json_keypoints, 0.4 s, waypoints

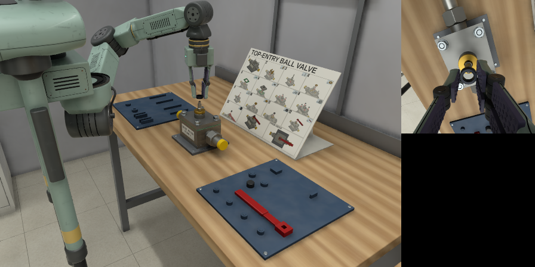R 587 18 177, 0 0 -100, 94 -33 0, 22. Base. Camera 73 -834 534, 46 76 -46, 85 -52 0
{"arm": {"points": [586.5, 18.4, 297.0, 566.6, 25.2, 176.9, 606.8, 11.3, 177.0]}, "base": [0.0, 0.0, 0.000]}

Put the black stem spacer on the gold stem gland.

{"arm": {"points": [586.4, 17.9, 291.0, 567.5, 25.0, 171.0, 605.9, 11.5, 171.0]}, "base": [-0.2, 0.3, 0.000]}
